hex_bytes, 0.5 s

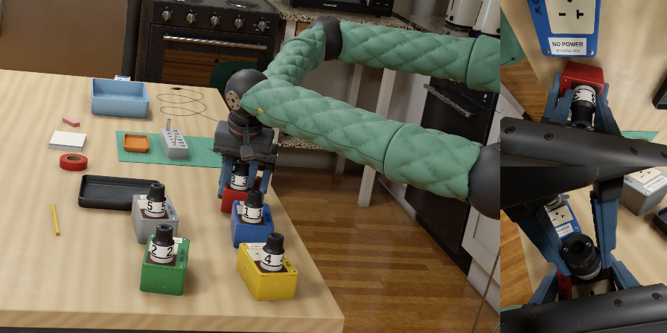R 66 603 1531, -10 70 -71, -99 0 13, 70. L 59 568 1531, 5 94 33, -99 0 14, 35. Camera 1442, 5 33 94, 99 -14 0

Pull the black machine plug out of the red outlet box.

81E8037E680080080074E7C07FF754800800800C55
